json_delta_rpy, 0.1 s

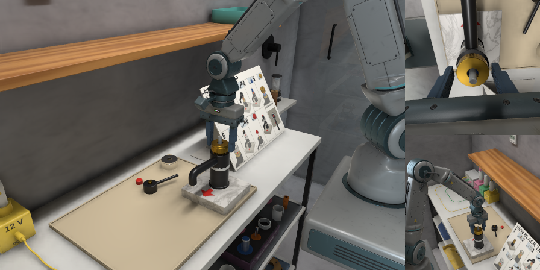R 455 97 971, 0 0 -100, 100 0 0, 60. Base. Camera 37 789 1378, 52 -74 -43, -82 -57 0

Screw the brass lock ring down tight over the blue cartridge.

{"arm": {"position": {"x": 0.9, "y": -0.1, "z": -0.1}, "rotation": {"roll": -0.5, "pitch": -0.1, "yaw": 12.6}}}
